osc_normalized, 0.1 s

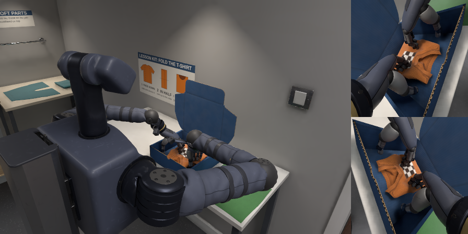R 520 26 856, -3 -2 -100, 82 57 -3, 63, tips 15 8 124, 21 86 125, 4 86 125, -13 87 122, -27 88 109. L 527 158 855, -3 2 -100, -76 65 3, 68, tips 15 -7 124, 21 -89 125, 4 -90 125, -12 -87 122, -27 -88 109. Base. Camera -213 -516 1549, 67 59 -44, 67 -75 1

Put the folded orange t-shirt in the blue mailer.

[-0.003, -0.007, 0.006, -0.018, 0.022, 0.008, -0.46, 0.000, 0.000, 0.000, 0.000, 0.000, 0.000, 0.000, 0.000, 0.000, 0.000, 0.000, 0.000, 0.000, 0.000, 0.000, -0.005, -0.001, 0.004, 0.018, 0.011, -0.006, -0.54, 0.000, 0.000, 0.000, 0.000, 0.000, 0.000, 0.000, 0.000, 0.000, 0.000, 0.000, 0.000, 0.000, 0.000, 0.000, 0.000, 0.000, 0.000]
